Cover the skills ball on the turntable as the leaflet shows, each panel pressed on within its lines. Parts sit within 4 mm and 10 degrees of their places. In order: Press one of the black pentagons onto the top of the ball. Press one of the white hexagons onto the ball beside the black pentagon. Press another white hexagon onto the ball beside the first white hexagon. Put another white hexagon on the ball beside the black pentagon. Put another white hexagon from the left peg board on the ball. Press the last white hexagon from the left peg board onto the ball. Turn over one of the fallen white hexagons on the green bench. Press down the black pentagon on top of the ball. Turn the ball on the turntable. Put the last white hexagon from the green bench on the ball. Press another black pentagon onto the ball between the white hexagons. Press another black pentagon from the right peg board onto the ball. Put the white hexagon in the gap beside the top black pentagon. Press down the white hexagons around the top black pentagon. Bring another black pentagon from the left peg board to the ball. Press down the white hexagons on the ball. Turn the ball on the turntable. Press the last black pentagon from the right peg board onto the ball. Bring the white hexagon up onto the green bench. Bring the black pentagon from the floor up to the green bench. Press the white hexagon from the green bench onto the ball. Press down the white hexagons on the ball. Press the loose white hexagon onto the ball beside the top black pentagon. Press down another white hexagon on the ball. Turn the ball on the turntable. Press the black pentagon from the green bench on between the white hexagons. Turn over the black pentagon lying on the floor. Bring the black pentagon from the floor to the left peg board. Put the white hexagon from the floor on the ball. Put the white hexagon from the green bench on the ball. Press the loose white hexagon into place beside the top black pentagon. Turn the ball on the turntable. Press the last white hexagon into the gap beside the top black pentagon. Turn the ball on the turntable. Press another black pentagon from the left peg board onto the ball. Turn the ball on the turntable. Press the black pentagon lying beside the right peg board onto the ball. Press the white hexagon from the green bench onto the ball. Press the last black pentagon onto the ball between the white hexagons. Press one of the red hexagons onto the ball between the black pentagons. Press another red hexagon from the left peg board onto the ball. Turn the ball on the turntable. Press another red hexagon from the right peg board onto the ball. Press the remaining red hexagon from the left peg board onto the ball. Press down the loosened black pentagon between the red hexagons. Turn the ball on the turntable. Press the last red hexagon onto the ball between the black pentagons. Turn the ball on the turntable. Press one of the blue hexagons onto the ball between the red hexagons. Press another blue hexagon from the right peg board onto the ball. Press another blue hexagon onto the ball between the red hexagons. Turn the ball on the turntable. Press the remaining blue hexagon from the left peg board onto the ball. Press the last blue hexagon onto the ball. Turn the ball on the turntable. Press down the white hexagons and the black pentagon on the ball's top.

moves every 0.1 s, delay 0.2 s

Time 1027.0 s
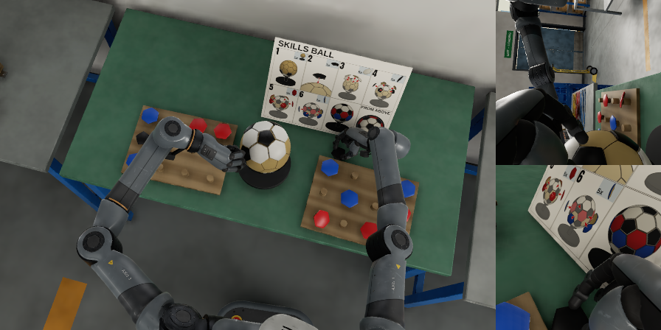C571 R580889394461589476465510593013t516527623i525567624m506544565r487541558e592814302 L497835370567566535440520577014t517475623i525433625m506456575r487460567e412807299

L501491500492491504500t500509500i501491500
L503490501492489506500t500514500i501486500
L506489503491487507500t500517500i501483500
L509487504489485506500t500518500i502482500
L512487506489485506500t500518500i501483500
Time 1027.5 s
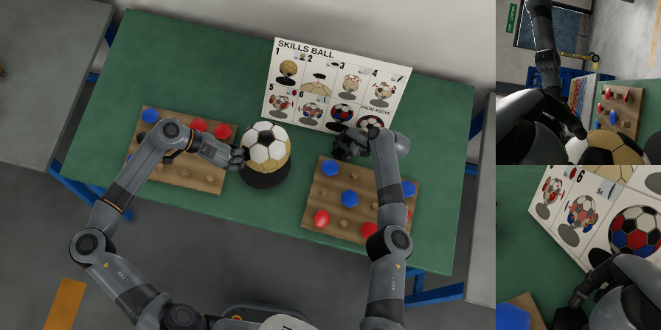C571 R580889394461589476465510593013t516527623i525567624m506545563r487542557e592814302 L496831370556574536428523565026t517483623i526424625m506456575r487460567e410802297

L514487508489485507500
L516487509489485507500
L517488509489485507500
L518490510490485507500
L518491511490485507500
